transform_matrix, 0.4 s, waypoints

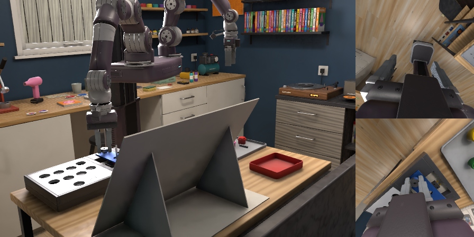R 130 -620 887, 0 0 -100, 84 55 0, 22. L 380 190 1087, 0 0 -100, 0 -100 0, 94. Base. Camera 736 -1547 1263, -34 91 -25, 94 34 -3
right matrix: -0.550 0.835 0.002 0.130 0.835 0.550 -0.005 -0.620 -0.005 -0.001 -1.000 0.887; gripper: 0.022
left matrix: 1.000 0.000 -0.002 0.380 0.000 -1.000 0.002 0.190 -0.002 -0.002 -1.000 1.087; gripper: 0.094
base: 0.000 0.000 0.000

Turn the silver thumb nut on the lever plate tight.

right matrix: -0.530 0.848 0.001 0.130 0.848 0.530 -0.004 -0.619 -0.004 -0.001 -1.000 0.886; gripper: 0.000
left matrix: 1.000 0.000 -0.001 0.379 0.000 -1.000 0.002 0.189 -0.001 -0.002 -1.000 1.087
